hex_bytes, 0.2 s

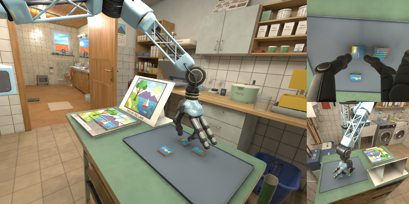R 178 307 608, -1 100 0, 65 0 -76, 33, tips 0 -29 176, 30 125 157, 0 27 178, -30 125 157. Base. Camera 363, 2 26 97, 100 -8 0

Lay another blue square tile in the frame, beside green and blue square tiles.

82680589B8007FF7E3C85800800800800800800800800800800800800800800800
